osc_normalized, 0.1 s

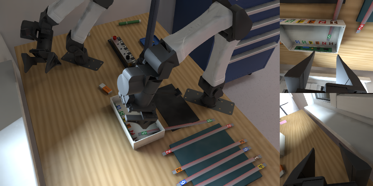R 286 -337 122, 83 35 -43, 39 -92 0, 75. L 309 117 97, 22 -28 -93, 78 63 0, 66. Camera 747 297 773, -60 -26 -76, -41 91 0

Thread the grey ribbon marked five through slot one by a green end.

[0.000, 0.000, 0.000, 0.000, 0.000, 0.000, -1.00, -0.019, 0.018, 0.055, -0.023, -0.022, 0.004, -1.00]
